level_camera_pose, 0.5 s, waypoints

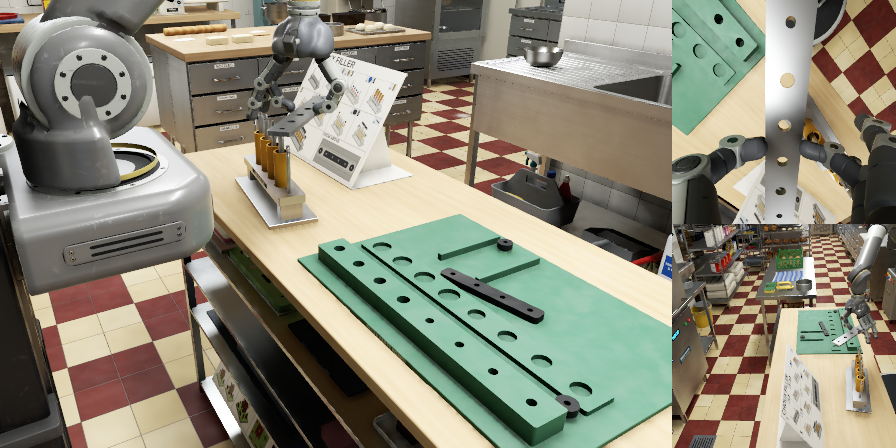R -62 289 1100, -2 100 -1, -97 -2 26, 35, tips 0 -31 159, 30 95 176, 0 28 161, -30 94 176. Base. Camera 1375, 0 44 90, 100 0 0
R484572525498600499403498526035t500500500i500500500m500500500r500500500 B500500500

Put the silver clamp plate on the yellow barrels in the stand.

R452573549498600500406498466021t500515493m500477488
